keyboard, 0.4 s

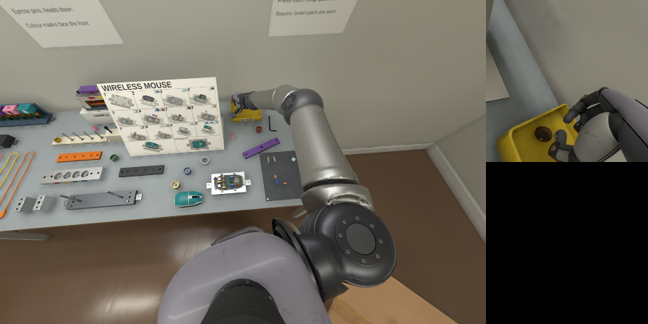R -31 638 611, -10 98 18, -46 -21 87, 5, tips 14 27 91, 15 52 92, 5 37 62, -8 34 55. Base. Head -20 64. Camera 684, 0 90 44, 100 0 0

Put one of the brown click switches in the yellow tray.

> d1 r4 s88 q15
